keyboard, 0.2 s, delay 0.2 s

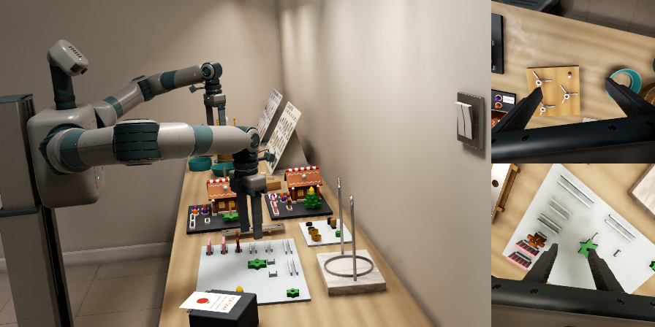R -30 549 1498, 0 100 0, 49 1 -87, 62. L -151 417 2322, 0 100 0, -40 0 92, 128. Base. Camera 643, -2 23 97, 100 8 0

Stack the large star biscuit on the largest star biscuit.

R> d1 f9 s5
